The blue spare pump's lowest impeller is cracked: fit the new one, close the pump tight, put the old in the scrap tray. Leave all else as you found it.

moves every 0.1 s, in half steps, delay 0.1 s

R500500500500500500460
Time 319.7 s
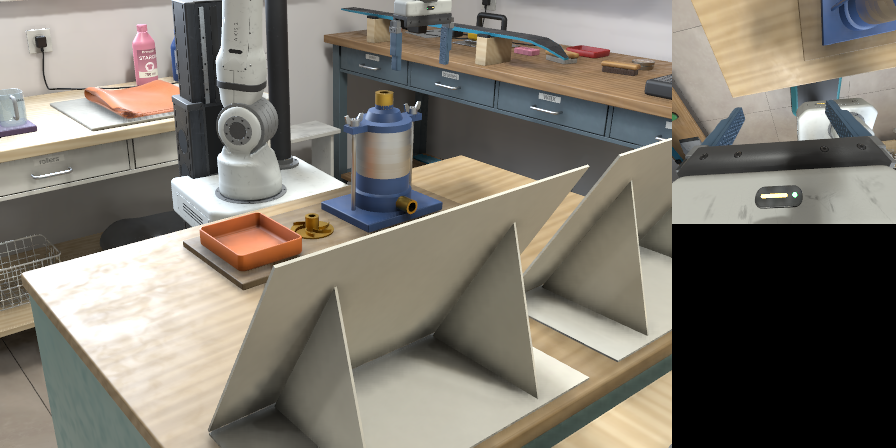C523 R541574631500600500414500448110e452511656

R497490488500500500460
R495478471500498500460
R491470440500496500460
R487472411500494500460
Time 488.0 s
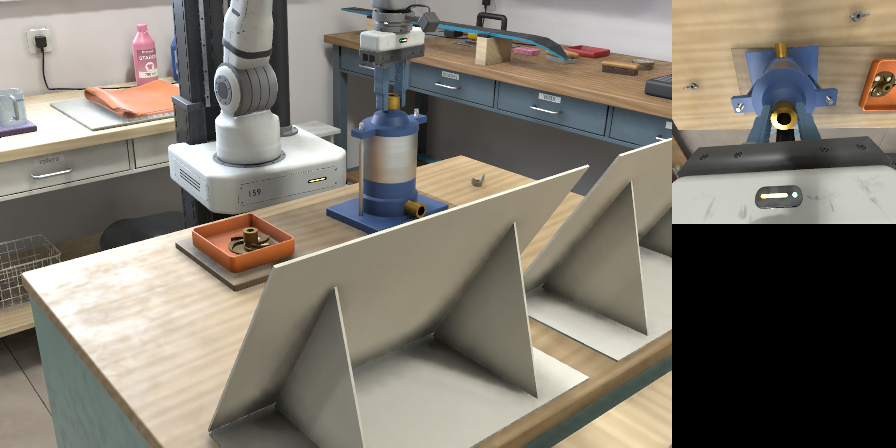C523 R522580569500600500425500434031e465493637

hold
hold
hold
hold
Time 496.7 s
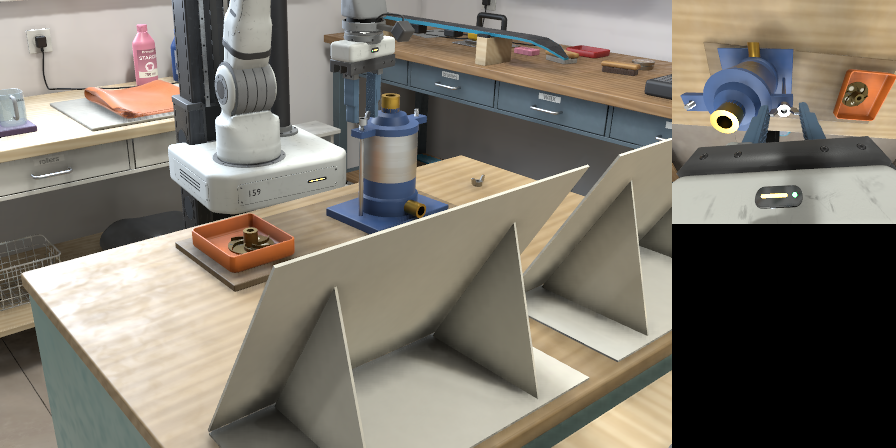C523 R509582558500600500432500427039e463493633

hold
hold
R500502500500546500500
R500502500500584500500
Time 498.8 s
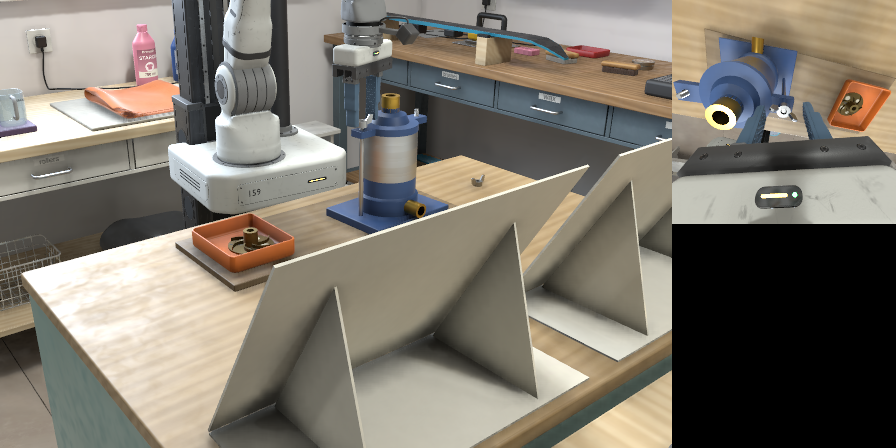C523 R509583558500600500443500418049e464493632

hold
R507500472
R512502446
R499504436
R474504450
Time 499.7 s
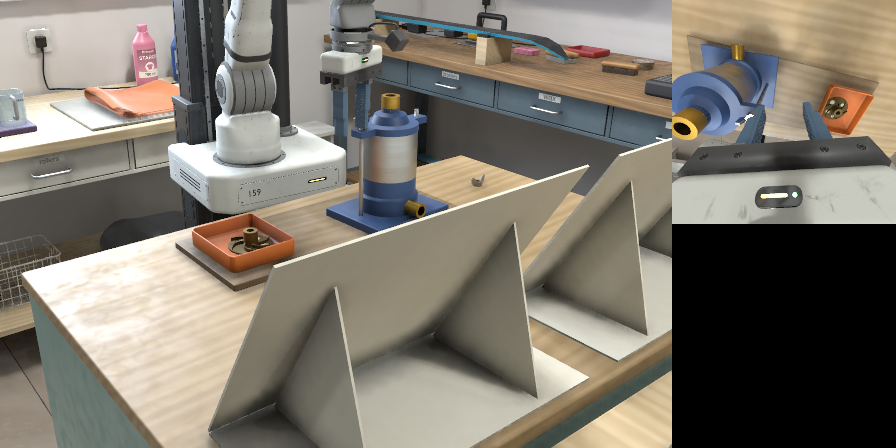C523 R502584549500600500443500418049e462494629

R503498554
R534500539
R555502509
R559500481
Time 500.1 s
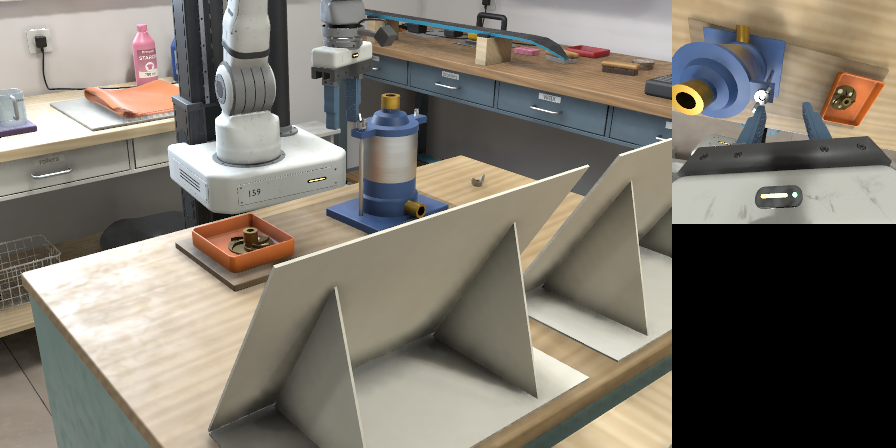C523 R502584557500600499443499418048e461493634

R543500455
R518502445
R482502453
R456500472
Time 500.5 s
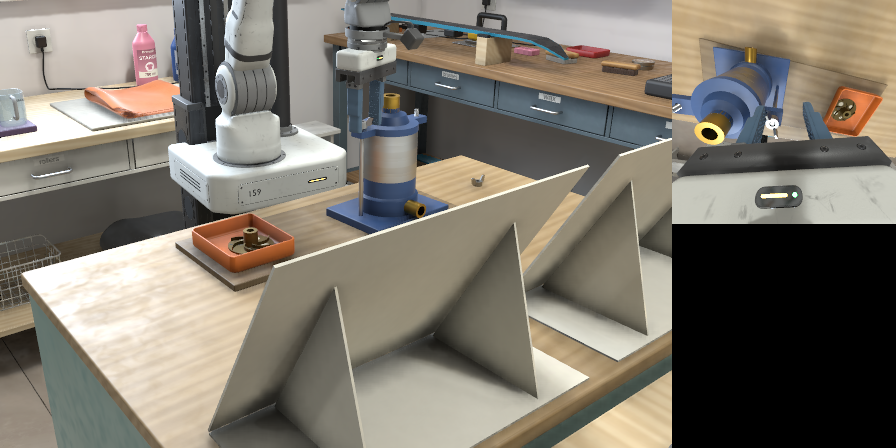C523 R510584549500600500443500418050e467496625

R442500503
R443498529
R467498551
R495498555
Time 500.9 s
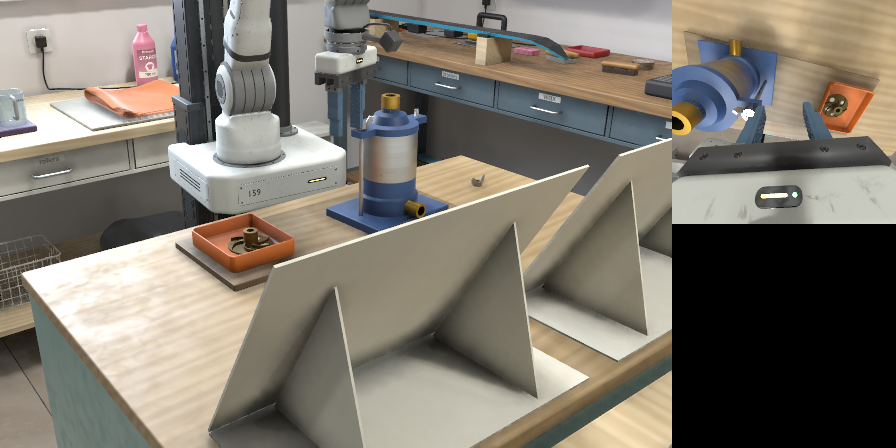C523 R501584549500600500443500418049e463495628

R530500541
R551502518
R558502486
R550502461
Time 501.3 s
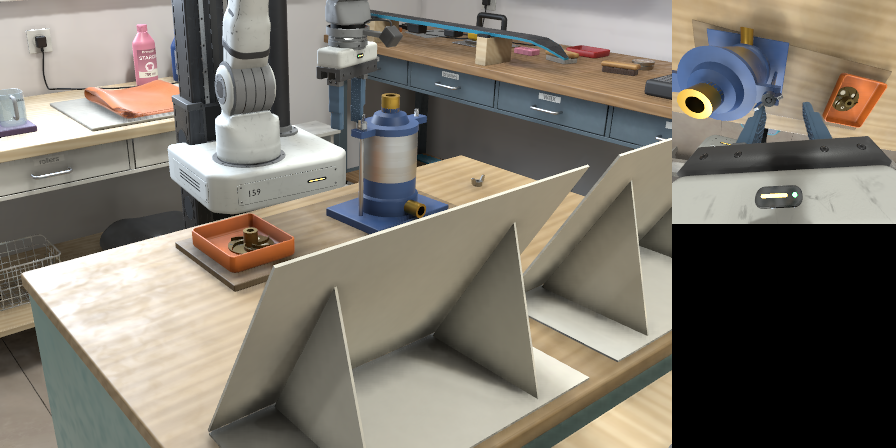C523 R504584557500600499443499418048e462493633

R523500447
R491500449
R459500469
R442500494
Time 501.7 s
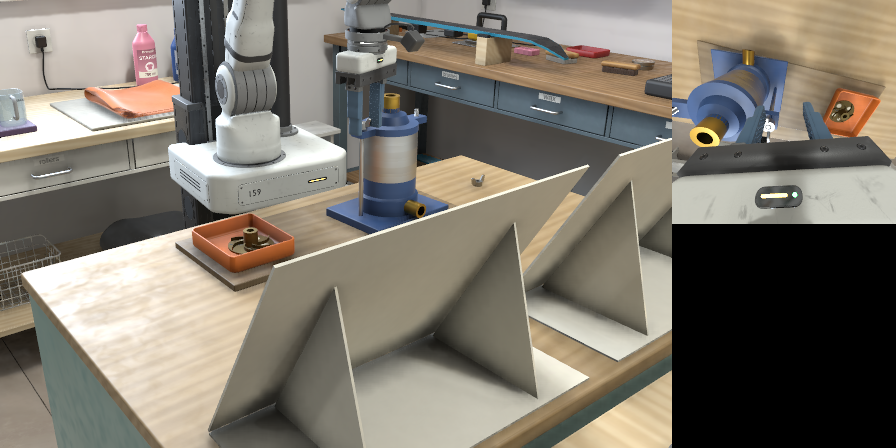C523 R510584549500600500443500418050e467496625

R443500525
R458498547
R488498554
R521500545
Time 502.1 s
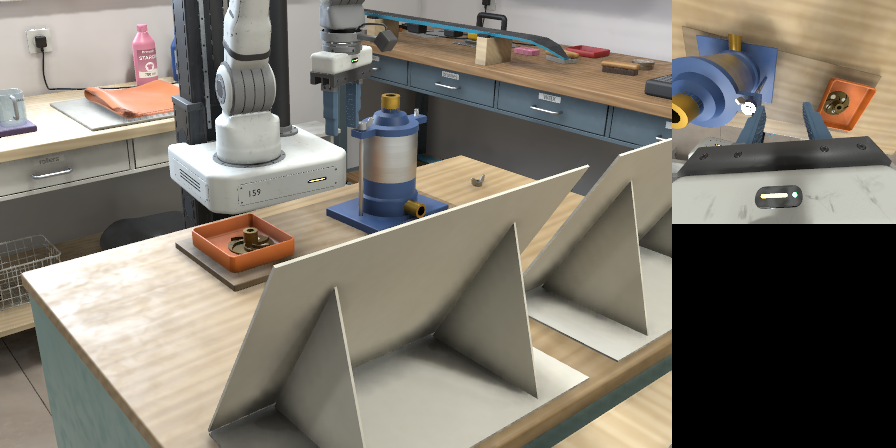C523 R499584553500600500443500418049e461493632

R548502522
R558502497
R551500467
R534500446
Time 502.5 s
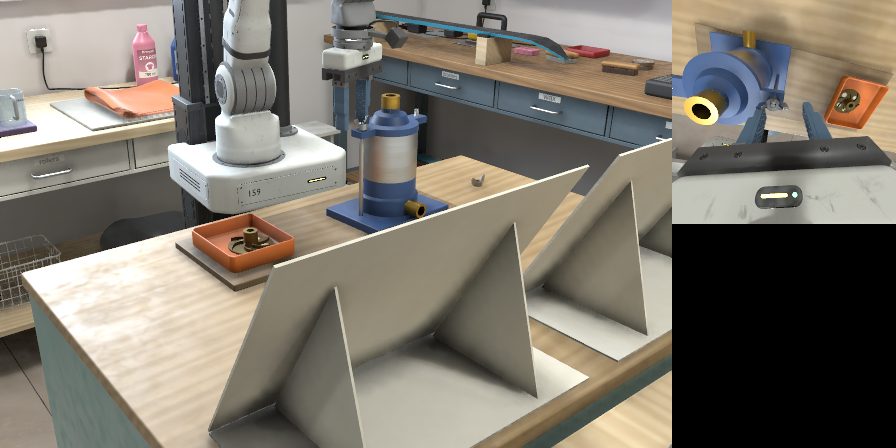C523 R507584556499600500443499418049e463494632

R499500447
R466500461
R445500491
R440500518
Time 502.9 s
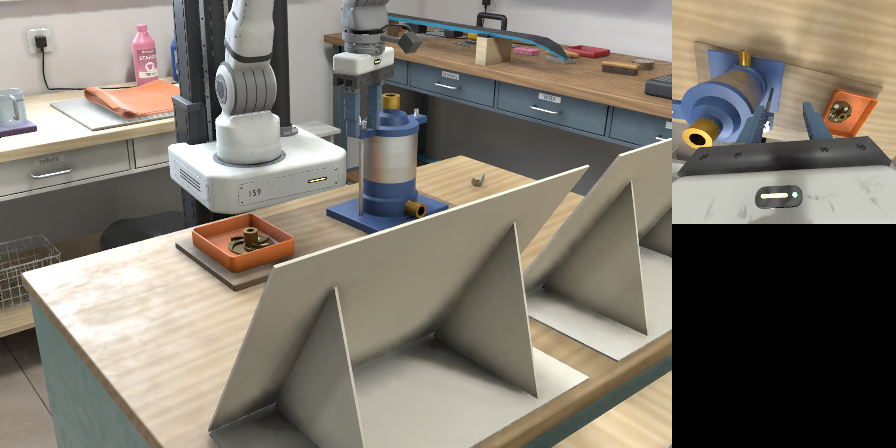C523 R507584547500600500443500418049e465496625

R456500543
R480498556
R516498548
R540500532
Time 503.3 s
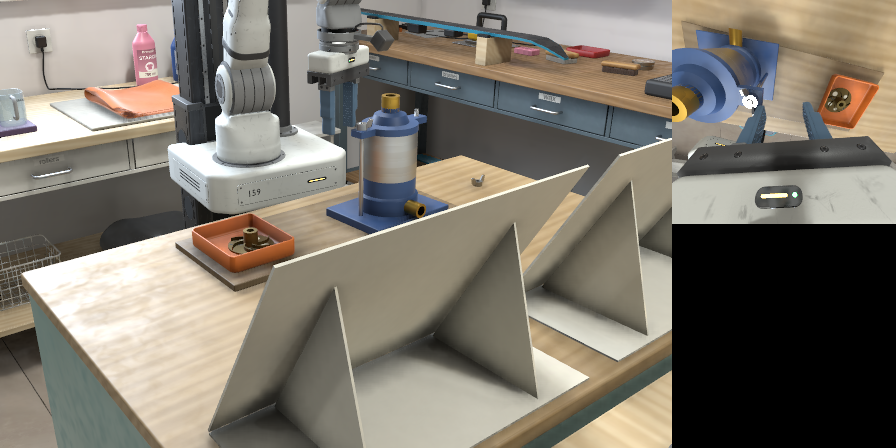C523 R500584554500600500443500418049e461493632

R541498525
R530496521
R521494508
R521498492
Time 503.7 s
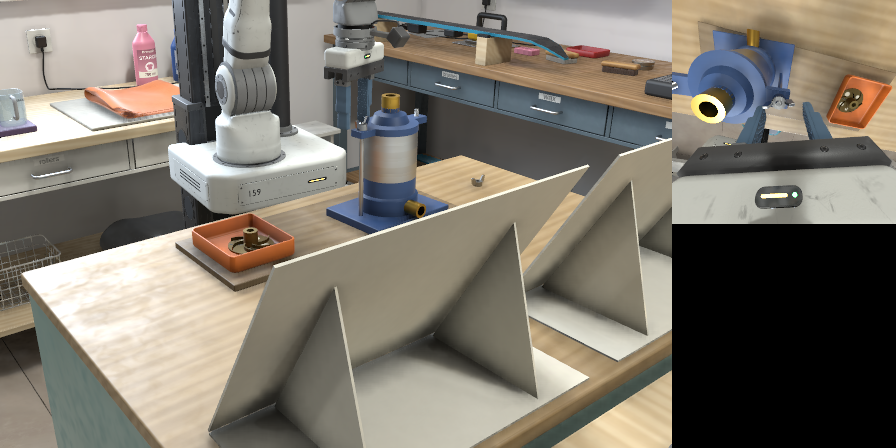C523 R507584560500600500443499418049e462493634

R516500488
hold
hold
hold
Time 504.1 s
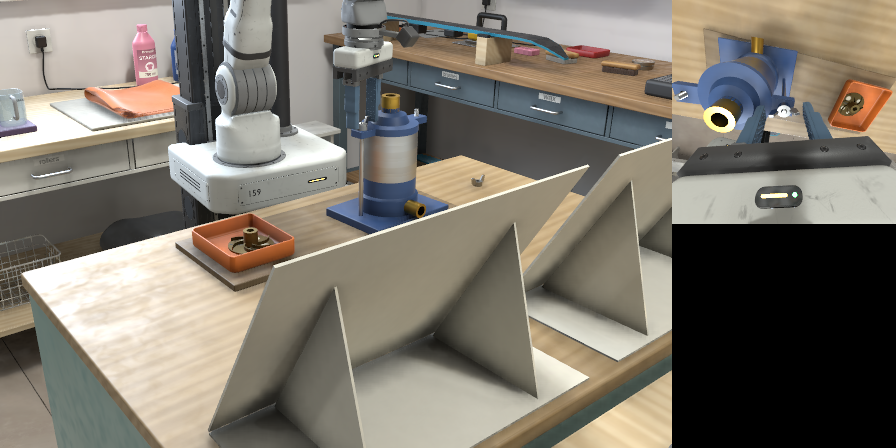C523 R510584558500600500443500418049e464494632

hold
R500480500
R500458500
R502430504
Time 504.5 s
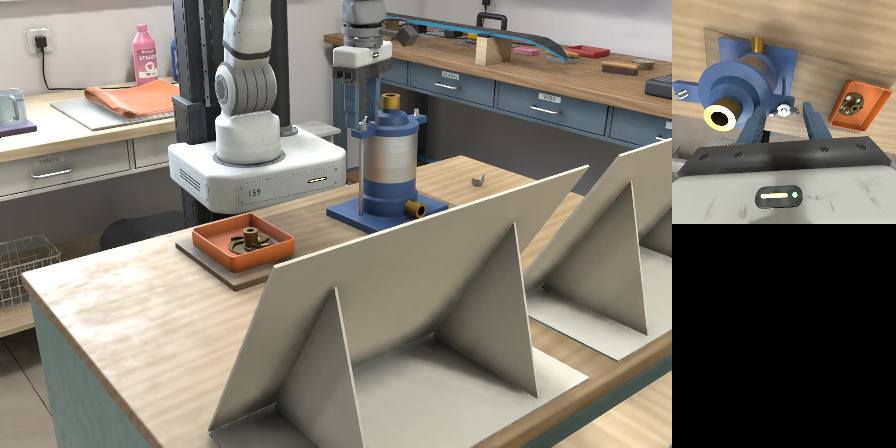C523 R509583558500600500443500418049e464493633

R508412507
R519402517500502500500
R533404528500504500500
R554430548500508500500
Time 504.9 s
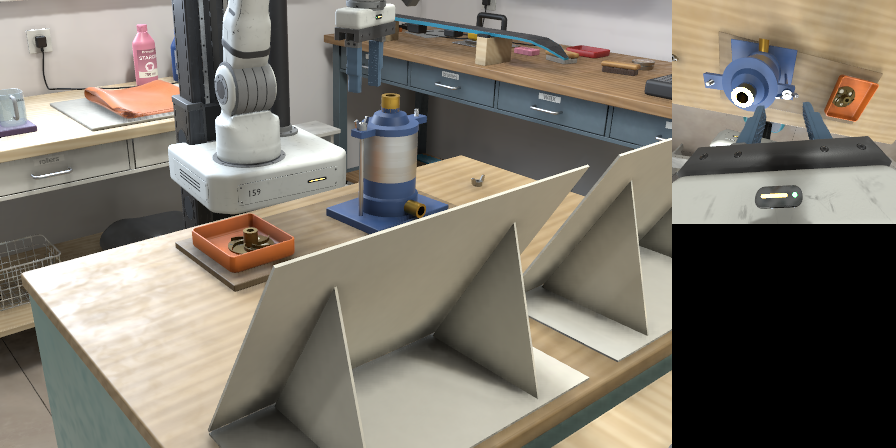C523 R511566560500600500442500418049e462492637

R569462562500510500500
R578498571502510499500
R578522571502510499500
R576542570500510500500
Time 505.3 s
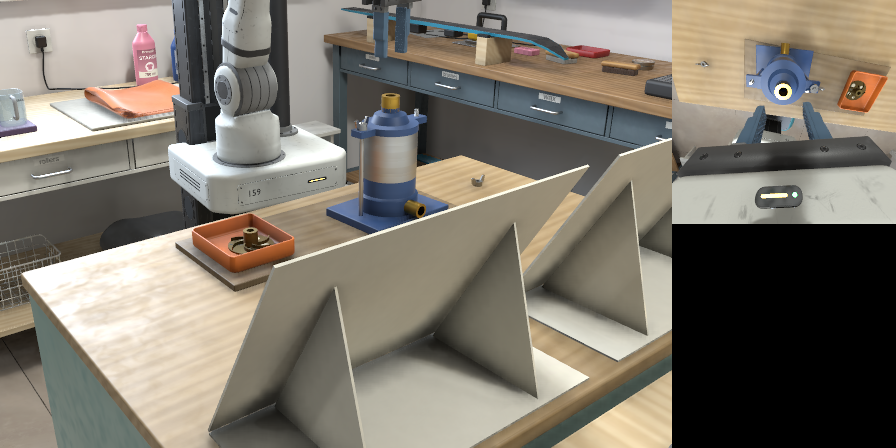C523 R526558573500600500437500422049e464492641

R572552568500510500500
R570560564500508500500
R567566561502508499500
R566572559502508499500
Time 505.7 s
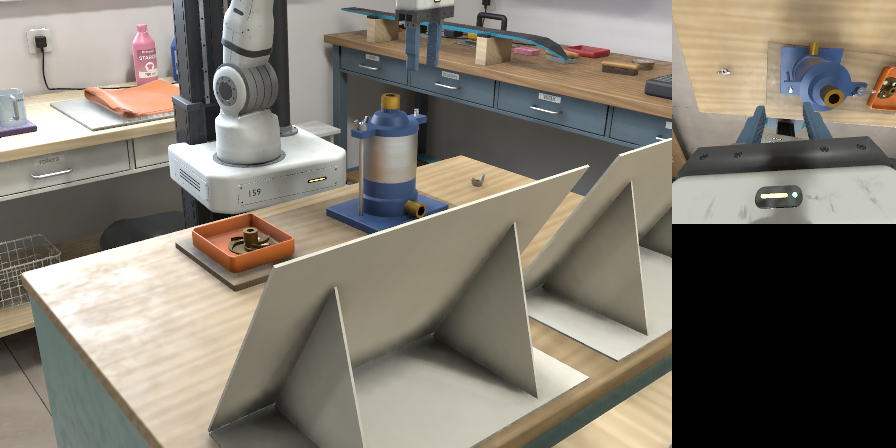C523 R538567585499600499432499426049e467492642

R562572557501508497500
R560574556499508498500
R559576554499508498500
R556580553500508500500
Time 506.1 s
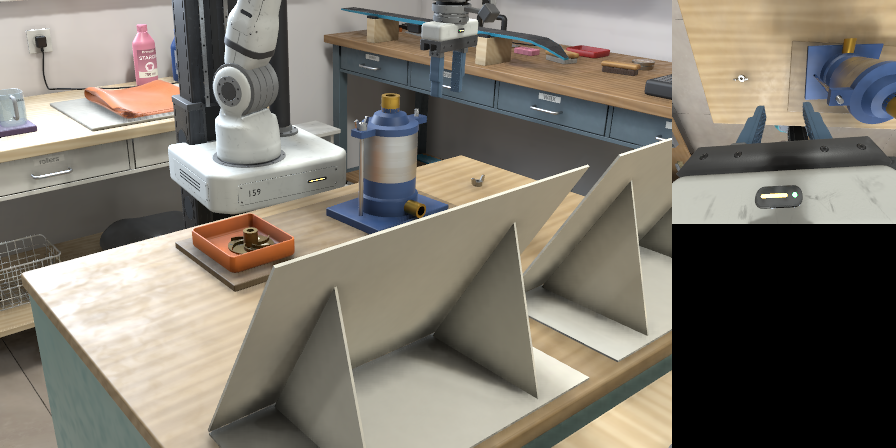C523 R553583598500600499428499431049e478495641

R555584551502508499500
R552586548502506499500
R551588547500506500500
R547590542499506498500
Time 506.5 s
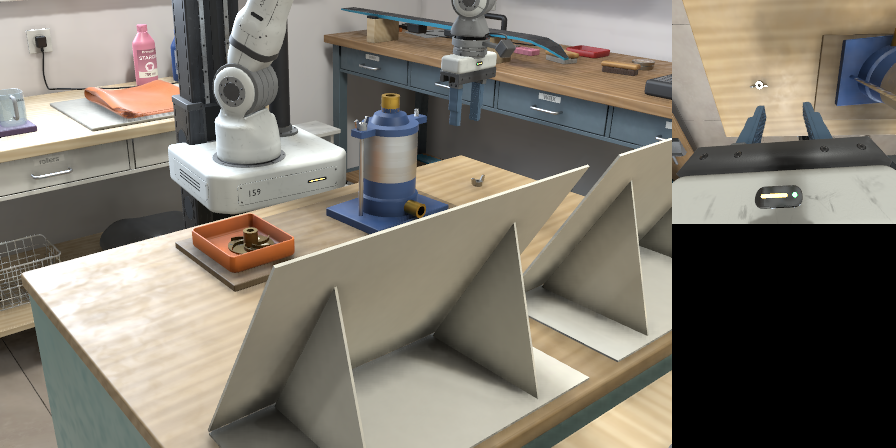C523 R564601608500600500424500434049e490500640

R542590538499506498500
R529580528
R518562518502502499500
R508534507
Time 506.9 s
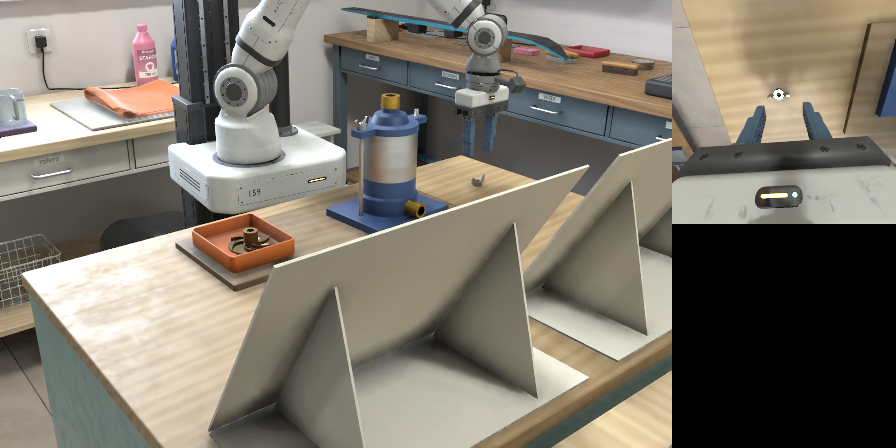C523 R572618615500600500422499437049e501506639

R501512502
hold
hold
hold
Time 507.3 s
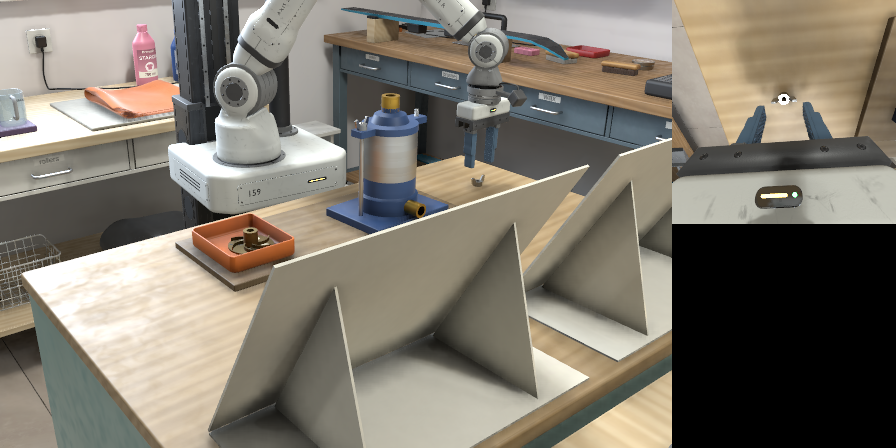C523 R572621616500600500422500437049e502506639

hold
R500522500
R502546499
R502552499
R500538500
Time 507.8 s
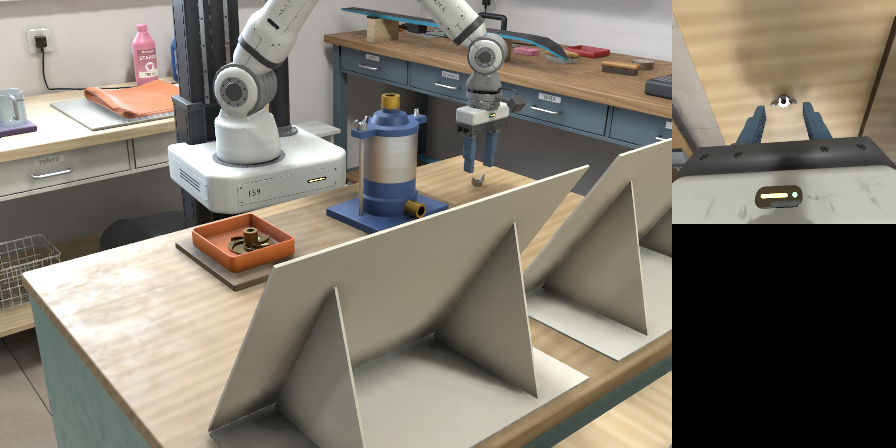C523 R572625615500600500422500437049e504508638

R498518501
hold
hold
hold
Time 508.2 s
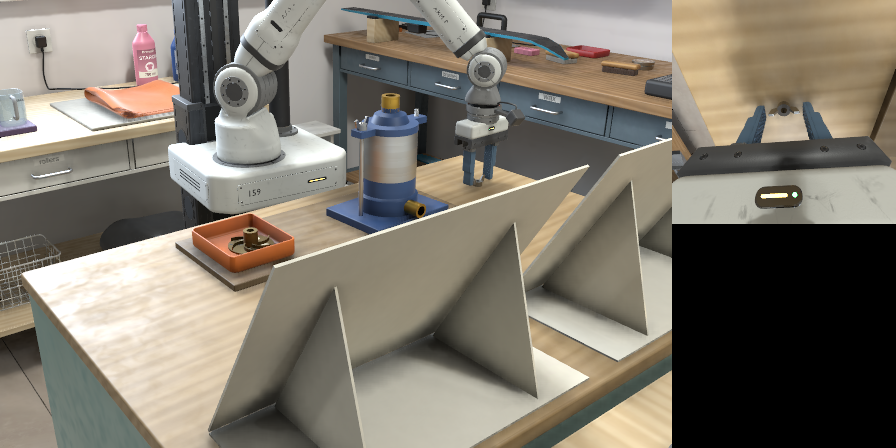C523 R572630615500600500422500437049e506510637

R500500500500500500478
hold
hold
hold
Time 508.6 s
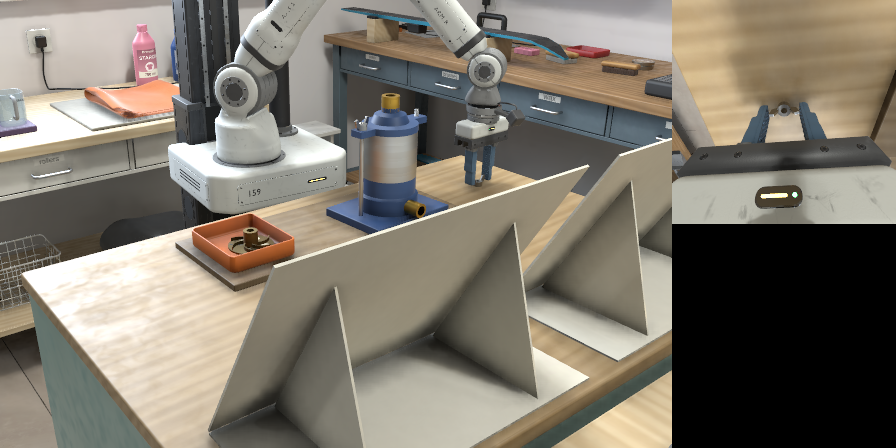C523 R572630615500600500422500437039e507510637

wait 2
R500488500
R499472498
R496450495500498500500
R489434490
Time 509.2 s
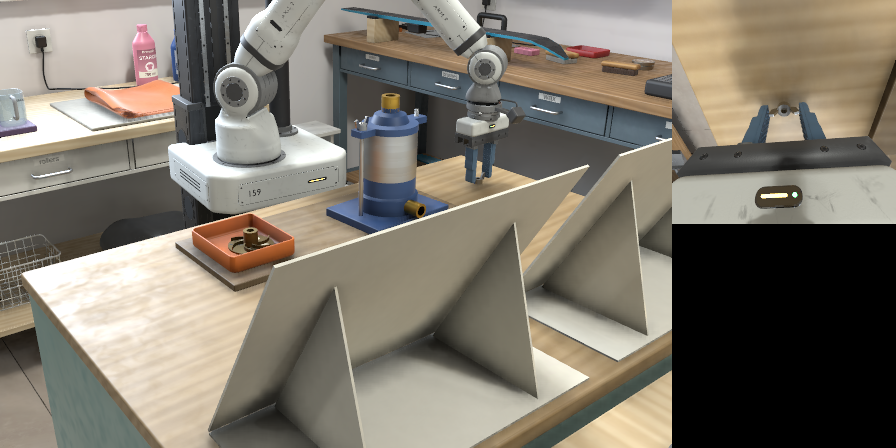C523 R572627615500600500422500437039e504508638

R480420481500498500500
R468412471500496500500
R460410462
R453414458498496501500
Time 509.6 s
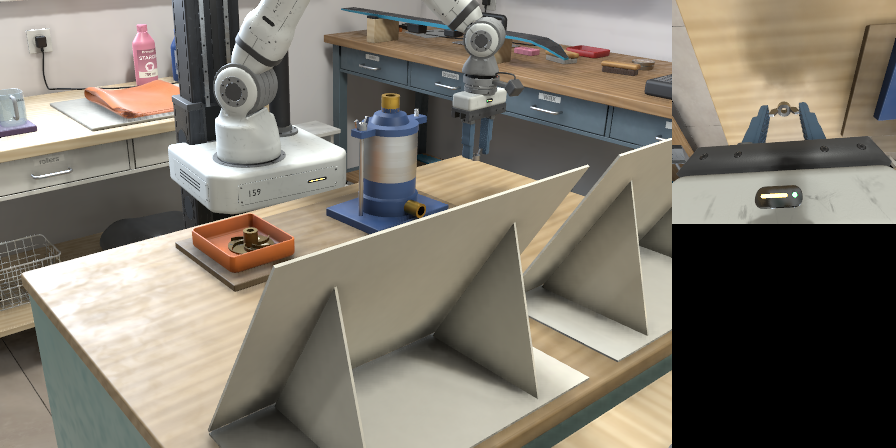C523 R568613612501600500423501436039e496503639

R450420455498494501500
R446422452501494502500
R445426449501494502500
R444428447500494500500
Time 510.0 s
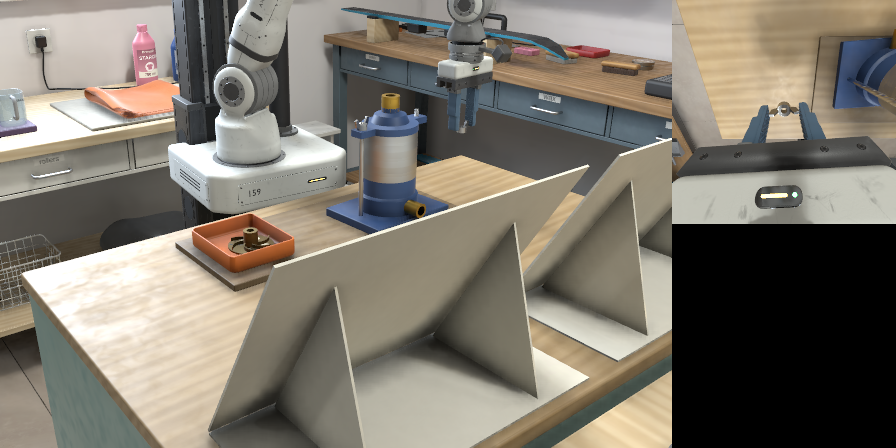C523 R558596603500600500426500433039e483497639

R443432445498494501500
R439432442500494500500
R439436441501492502500
R439444442500492500500
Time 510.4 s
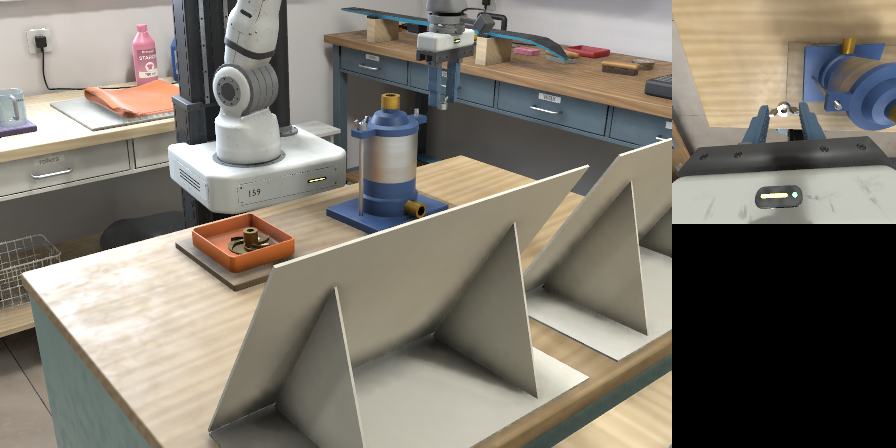C523 R545580590501600500429501429039e471493640

R449462453498494501500
R461480465
R479492479
R490498489
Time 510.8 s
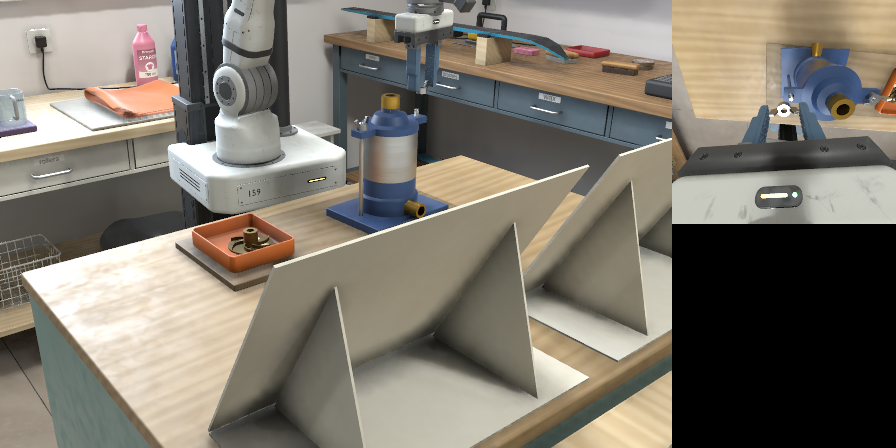C523 R536574582500600500432500427039e468493640

R496500497500498500500
hold
hold
R500516500
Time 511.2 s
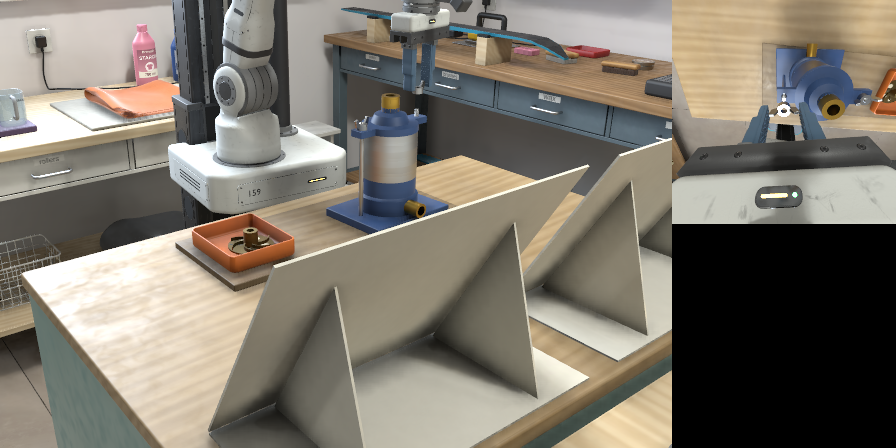C523 R535574580500600500432500426039e467492640

R500530500
R500534500
R500526500
R499520503
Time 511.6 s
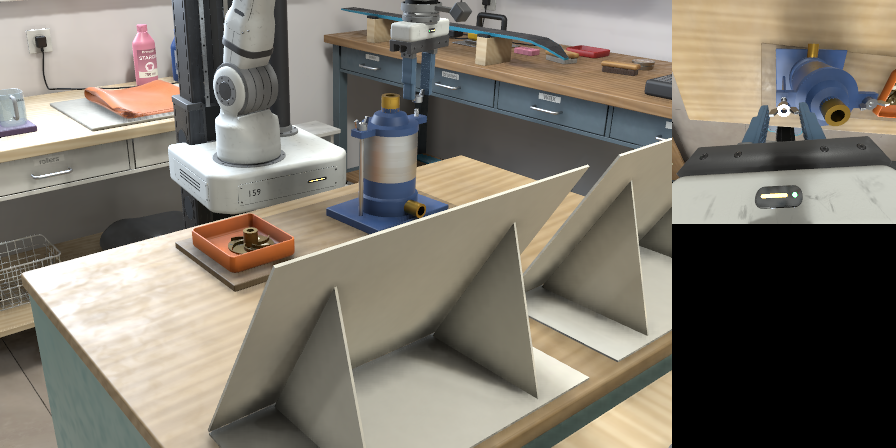C523 R535579580500600500432500426039e468493639

R500516500
R500516500
R500514500
R500508500
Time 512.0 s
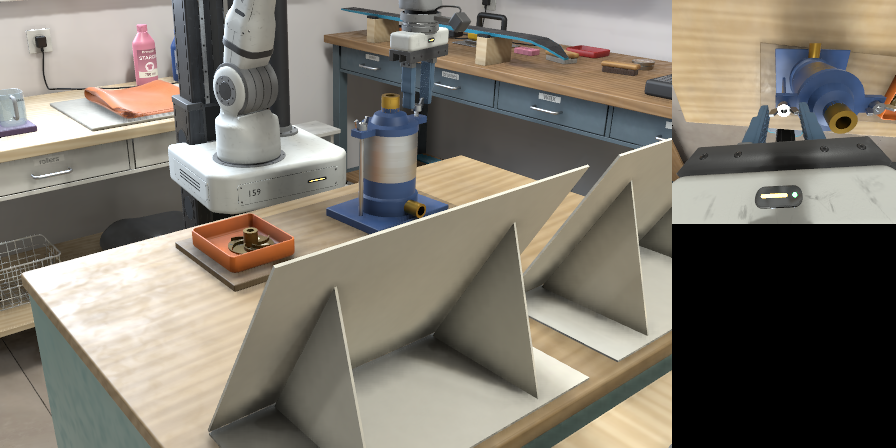C523 R535582580500600500432500426039e469493639

R500502500
hold
hold
R500502500500546500500
R500502500500586500500
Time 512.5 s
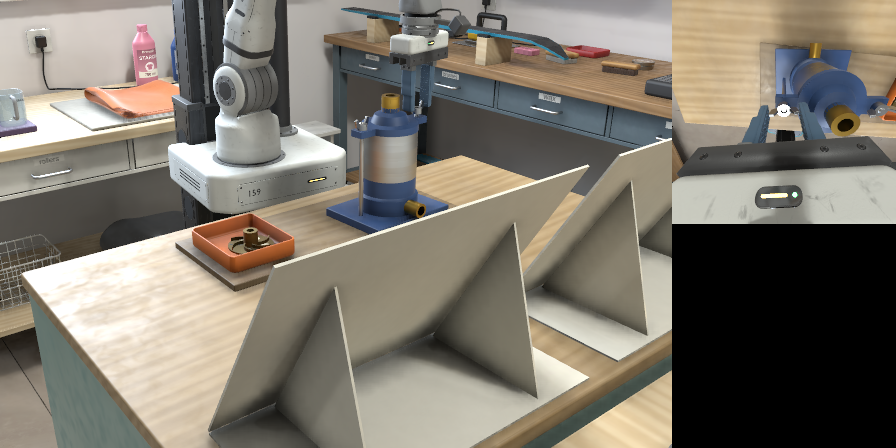C523 R535583581500600500432500426039e469493638

R500502500500572500500
R500502500500532500500
hold
hold
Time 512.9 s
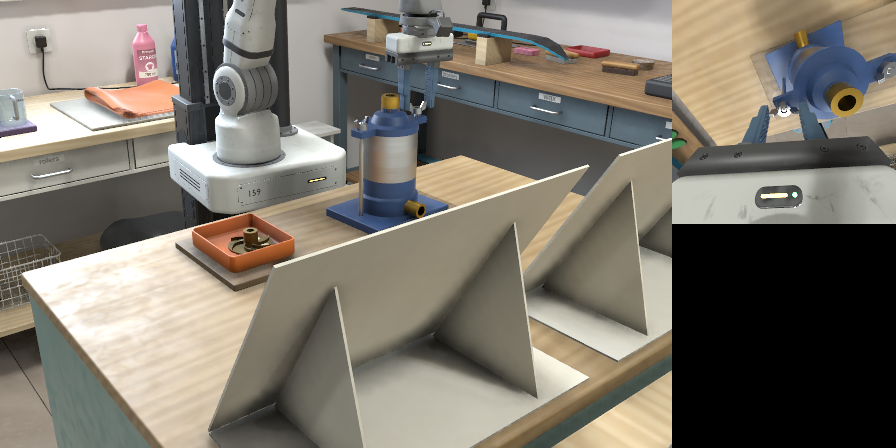C523 R535583581500600500408500460039e469493638

R500502500500500500510
hold
hold
hold
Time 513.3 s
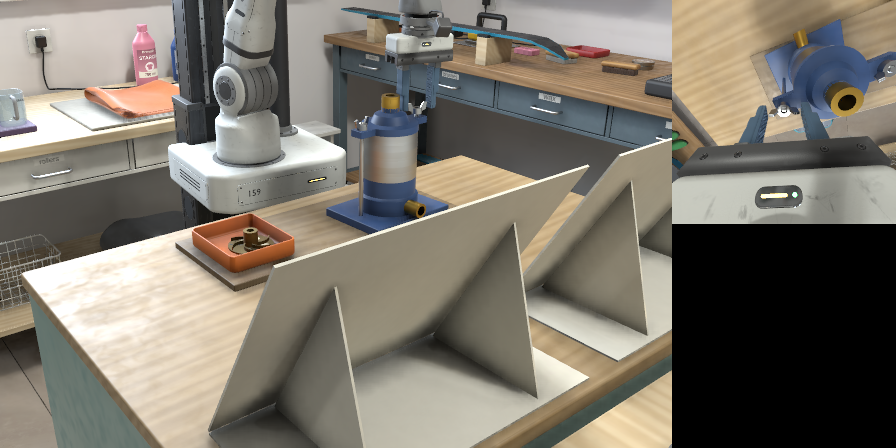C523 R535583581500600500408500460049e469493638

R500498500500492500500
R500500500500454500500
R500500500500412500500
R500500500500388500500
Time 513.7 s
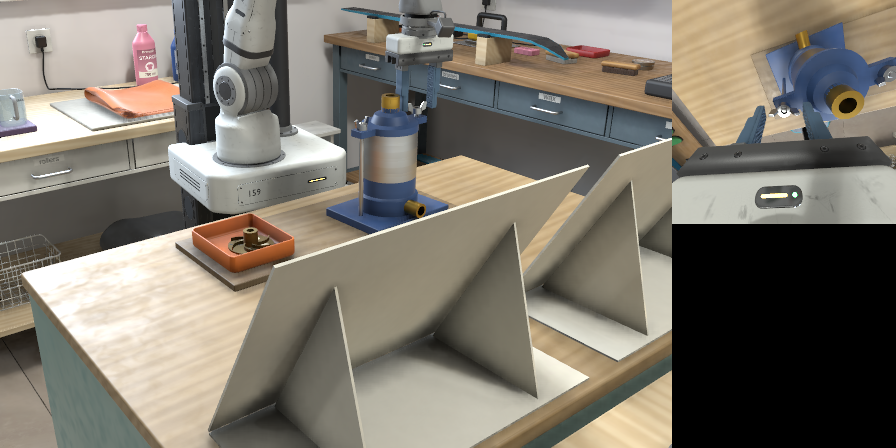C523 R535583580500600500413500450049e469493638

R500498500500390500500
R500500500500426500500
hold
hold
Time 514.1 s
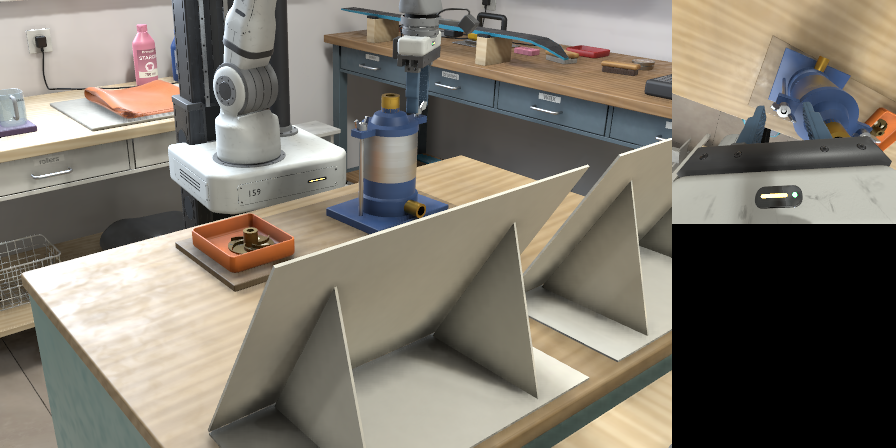C523 R535583580500600500467500406049e469493638

hold
R483500526
R471502551
R482500564
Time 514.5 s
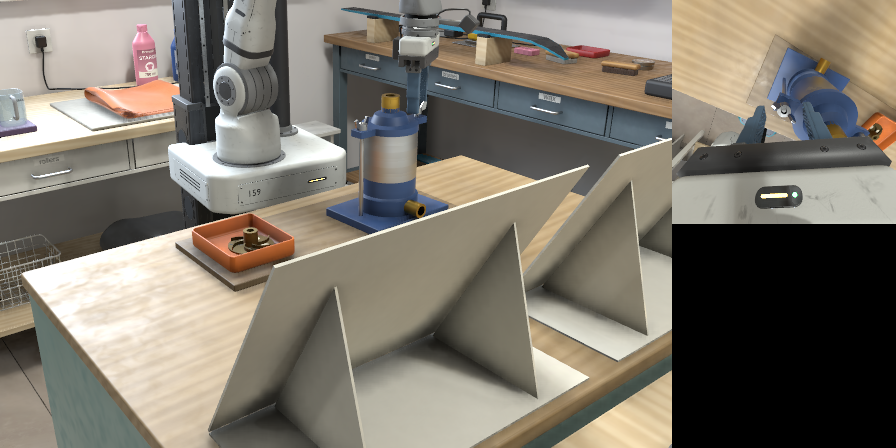C523 R534583582500600500467500406049e468493639

R511500555
R543502530
R559500507
R559500479
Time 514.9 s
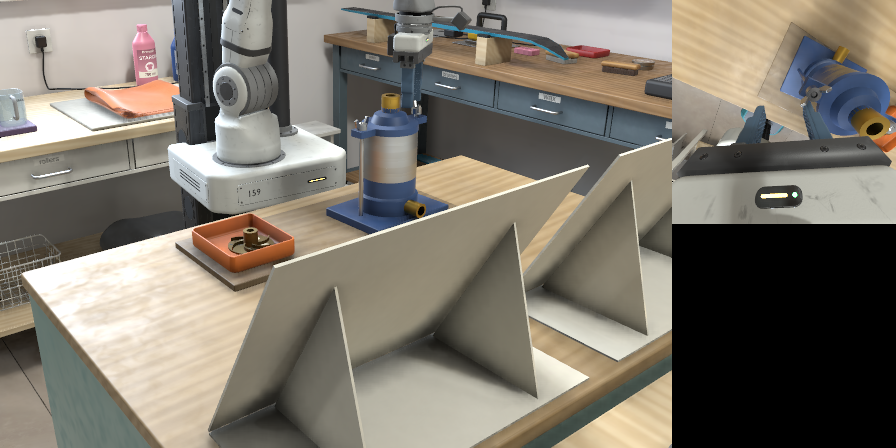C523 R535583592500600499467500406049e465492644

R544500457
R511502448
R476500454
R449500478
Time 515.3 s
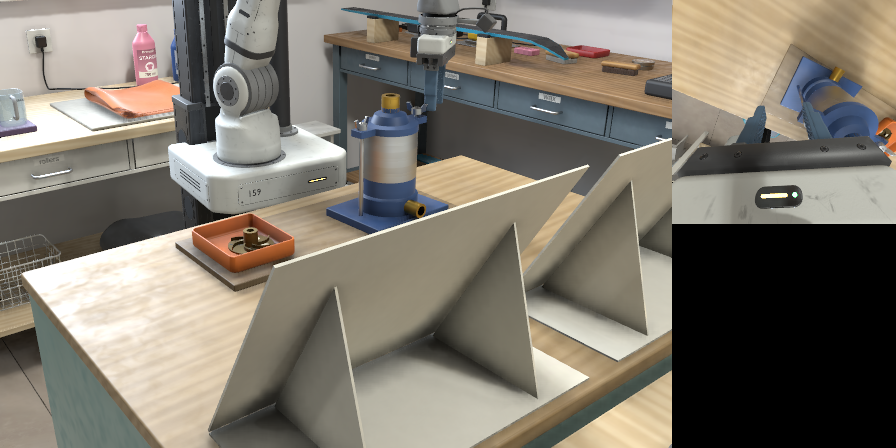C523 R542584585500600500466500406048e473494638

R437500503
R447500532
R467498547
R505500548
